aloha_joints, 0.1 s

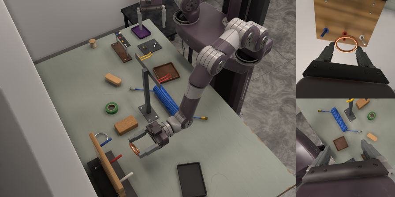R joints 23 -12 -6 147 31 49 81, 286 -191 335, 25 32 -91, 82 -57 3, 94. L joints 2 52 36 70 -14 -64 6, 702 162 182, 98 -18 -7, 18 98 -1, 69. Torso joints 741. Base. Camera 1036 687 1289, -38 -48 -79, -74 67 -5
[0.035, 0.902, 0.626, 1.215, -0.246, -1.114, 0.102, 0.73, 0.410, -0.215, -0.107, 2.565, 0.544, 0.859, 1.413, 1.00, 0.741, 0.000, 0.000, 0.000]

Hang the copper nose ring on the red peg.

[0.030, 0.966, 0.593, 1.140, -0.252, -1.105, 0.107, 0.62, 0.410, -0.215, -0.107, 2.565, 0.544, 0.860, 1.412, 1.00, 0.741, 0.000, 0.000, -0.001]
